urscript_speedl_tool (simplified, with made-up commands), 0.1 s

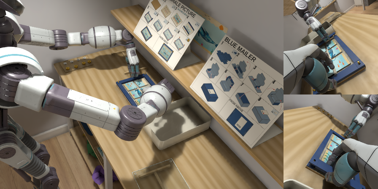R 104 1286 1291, -1 100 1, -48 -2 88, 20, tips 21 36 153, 33 77 155, 9 77 154. L 2 1263 1566, 2 100 -2, -46 3 89, 32, tips 21 -32 153, 34 -84 155, 10 -84 154. Base. Camera 1342, 4 68 73, 100 -5 0

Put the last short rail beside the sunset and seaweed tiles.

right: speedl(in_tool([-0.006, -0.011, -0.001, 0.00, 0.00, 0.00]), a=5)
right: rq_move(244)
right: set_thumb([0.000, 0.000, 0.000])
right: set_index([0.000, 0.000, 0.000])
right: set_middle([0.000, 0.000, 0.000])
left: speedl(in_tool([0.000, 0.000, 0.000, 0.00, 0.00, 0.00]), a=5)
left: rq_move(185)
left: set_thumb([0.000, 0.000, 0.000])
left: set_index([0.000, 0.000, 0.000])
left: set_middle([0.000, 0.000, 0.000])
set_base([0.000, 0.000, 0.00])
